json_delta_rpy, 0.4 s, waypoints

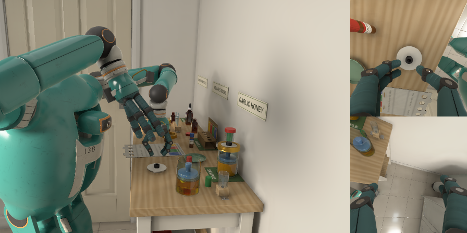R 414 -245 275, 49 0 -87, 54 -79 30, 126, tips 0 -75 145, 12 73 147, -12 73 147. L 337 143 76, 1 1 -100, -85 -52 -1, 31, tips 0 24 145, 12 -24 147, -12 -23 146. Base. Camera 608 -835 466, -20 95 -23, 98 22 4

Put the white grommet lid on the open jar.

{"right": {"position": {"x": 0.2, "y": 0.0, "z": -0.3}, "thumb": {"thumb_x": 0.0, "thumb_y": 0.1, "thumb_z": 0.1}, "index": {"index_x": 0.0, "index_y": 0.3, "index_z": -0.1}, "middle": {"middle_x": 0.0, "middle_y": 0.2, "middle_z": 0.0}}, "left": {"position": {"x": -1.0, "y": -1.9, "z": -50.1}, "rotation": {"roll": 0.6, "pitch": -0.3, "yaw": 0.0}, "thumb": {"thumb_x": 0.0, "thumb_y": 0.0, "thumb_z": -0.2}, "index": {"index_x": 0.0, "index_y": -0.1, "index_z": -0.1}, "middle": {"middle_x": 0.0, "middle_y": -0.4, "middle_z": -0.1}}}
